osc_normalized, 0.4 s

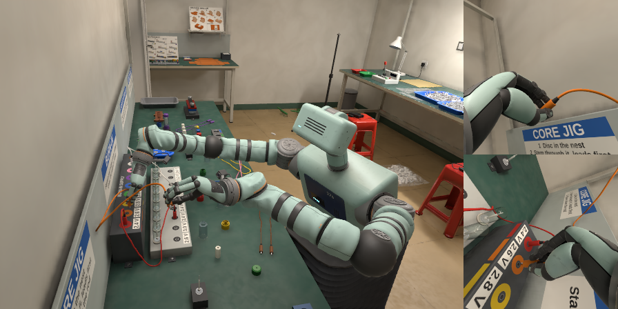R 768 -246 167, 39 -12 -91, 39 92 5, 3, tips 13 28 104, 20 43 106, 4 46 105. L 741 66 351, 90 -23 -38, -44 -33 -83, 7, tips 12 -29 104, 20 -49 105, 5 -49 105. Base. Camera 923 608 747, -46 -76 -45, -87 50 5

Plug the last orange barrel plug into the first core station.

[0.001, 0.004, 0.000, 0.000, 0.000, 0.000, 1.00, 0.000, 0.000, 0.000, 0.000, 0.000, 0.000, 0.000, 0.000, 0.000, -0.002, 0.001, 0.004, 0.000, 0.000, 0.000, 1.00, 0.000, 0.000, 0.000, 0.000, 0.000, 0.000, 0.000, 0.000, 0.000, 0.000, 0.000, 0.000]
